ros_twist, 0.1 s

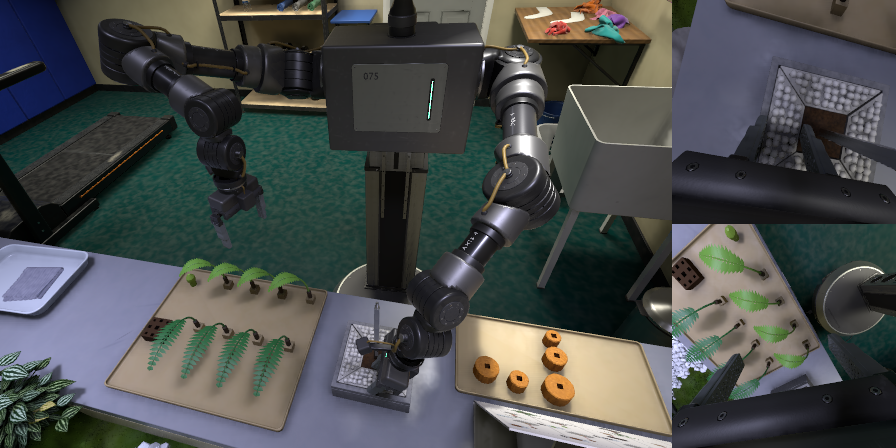R 397 -339 270, 0 0 -100, -92 40 0, 110. L 622 -5 67, -3 -41 -91, -100 8 0, 44. Base. Camera 993 24 845, -73 -17 -66, -17 98 -7

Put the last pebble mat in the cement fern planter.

right_twist: {linear: {x: 0.000, y: 0.000, z: 0.000}, angular: {x: 0.00, y: 0.00, z: 0.00}}
right_gripper: {position: 0.110}
left_twist: {linear: {x: 0.000, y: 0.000, z: 0.000}, angular: {x: 0.00, y: 0.00, z: 0.00}}
left_gripper: {position: 0.058}
cmd_vel: {linear: {x: 0.000, y: 0.000}, angular: {z: 0.00}}
